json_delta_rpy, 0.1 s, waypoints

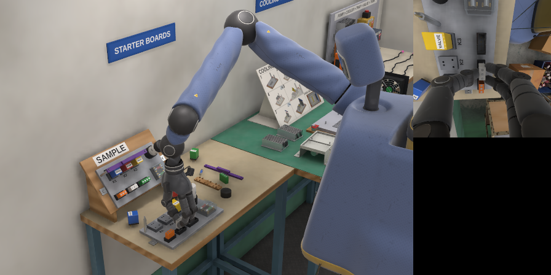R 543 273 63, -7 1 -100, -99 12 7, 7, tips 0 -15 175, 15 13 177, -15 15 177. Camera -343 1392 1069, 51 -74 -45, -83 -56 -1

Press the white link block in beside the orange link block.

{"arm": {"position": {"x": 0.1, "y": -0.3, "z": -4.0}, "grip": 0.00, "thumb": {"thumb_x": 0.0, "thumb_y": 33.3, "thumb_z": -19.3}, "index": {"index_x": 0.0, "index_y": -26.7, "index_z": -13.8}, "middle": {"middle_x": 0.0, "middle_y": -26.8, "middle_z": -13.8}}}
